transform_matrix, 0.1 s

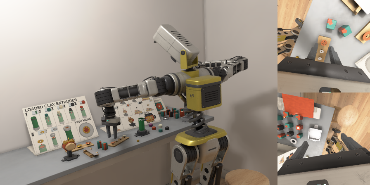R 340 -330 195, 0 0 -100, -84 -54 0, 110. L 316 396 60, 0 0 -100, 89 45 0, 38. Base. Camera -1178 1025 645, 85 -48 -20, -50 -86 -8
right matrix: 0.539 -0.842 0.004 0.340 -0.842 -0.539 0.000 -0.330 0.002 -0.004 -1.000 0.195; gripper: 0.110
left matrix: -0.448 0.894 -0.004 0.316 0.894 0.448 0.000 0.396 0.001 -0.003 -1.000 0.060; gripper: 0.038
base: 0.000 0.000 0.000

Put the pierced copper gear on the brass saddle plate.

right matrix: 0.539 -0.842 0.004 0.341 -0.842 -0.540 0.000 -0.330 0.002 -0.004 -1.000 0.195
left matrix: -0.450 0.893 -0.003 0.315 0.893 0.450 0.000 0.397 0.001 -0.003 -1.000 0.055
